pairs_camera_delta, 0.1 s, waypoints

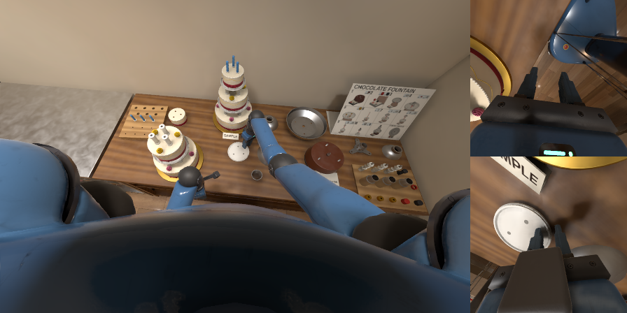R 69 -71 951, -16 54 83, 77 -46 45, 26. L -156 166 744, 0 43 90, 27 87 -41, 44. Base. Camera 854, 0 -43 -90

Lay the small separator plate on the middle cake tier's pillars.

R: position x=+0 y=+1 z=+1 grip=-26 | L: position x=+0 y=+0 z=+0 rotation rx=-0.2 ry=+0.4 rz=-0.2 | base forward=+0 left=+0 turn_left=+0.0
